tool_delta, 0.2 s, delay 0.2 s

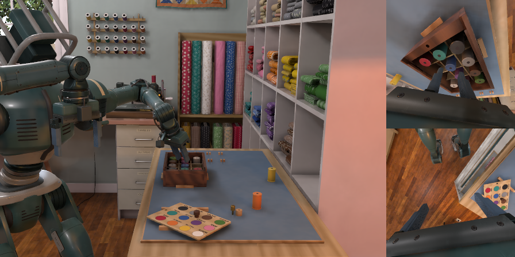R -299 293 1064, 0 100 0, 65 0 76, 110. L -35 461 1539, 31 89 32, -72 0 69, 36. Base. Camera 560, 0 22 98, 100 -1 0

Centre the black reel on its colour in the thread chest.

R500500500 L518499474500533500500
